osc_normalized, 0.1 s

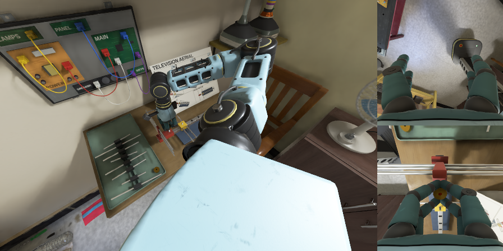R 320 -374 931, 0 0 -100, 86 -51 0, 0, tips 19 -4 131, 19 7 131, -19 6 130, -19 -6 130. L 304 439 1112, 0 0 -100, 0 -100 0, 112, tips 19 66 131, 19 -66 131, -19 -66 131, -19 66 131. Base. Head -66 52. Camera 82 -69 1417, 25 -56 -79, -91 -41 0

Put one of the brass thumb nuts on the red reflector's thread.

[0.000, 0.000, -0.013, 0.000, 0.000, 0.000, 1.00, 0.000, 0.000, 0.000, 0.000, 0.000, 0.000, 0.000, 0.000, 0.000, 0.000, 0.000, 0.000, 0.000, 0.000, 0.000, 0.000, 0.000, 0.000, -1.00, 0.000, 0.000, 0.000, 0.000, 0.000, 0.000, 0.000, 0.000, 0.000, 0.000, 0.000, 0.000, 0.000, 0.000, 0.000, 0.000, 0.000]
